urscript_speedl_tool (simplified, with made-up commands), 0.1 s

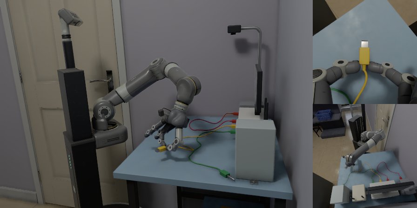R 11 450 1035, -41 89 -20, -51 -4 86, 14, tips 0 -21 157, 30 124 158, 0 16 160, -30 127 155. Camera 505, -1 24 97, 100 6 0

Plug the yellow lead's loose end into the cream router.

speedl(in_tool([-0.071, -0.041, -0.057, 0.46, 0.07, -0.89]), a=5)
rq_move(255)
set_thumb([0.000, 0.000, 0.000])
set_index([0.000, 0.000, 0.000])
set_middle([0.000, 0.000, 0.000])
set_ring([0.000, 0.000, 0.000])
